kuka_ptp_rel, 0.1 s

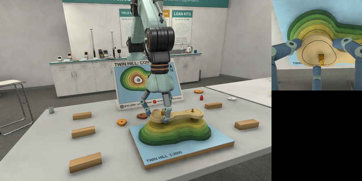R joints 10 54 70 1 52 -68, 620 -107 905, 1 0 -100, 53 85 0, 63, tips 0 -39 146, 34 21 146, -35 21 146. Torso joints 322. Base. Camera 1024 -304 1128, -92 25 -28, 28 96 -5

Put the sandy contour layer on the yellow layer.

PTP_REL {A1 -0.01, A2 0.53, A3 0.01, A4 0.01, A5 -0.54, A6 -0.01}
GRIP(48.5)
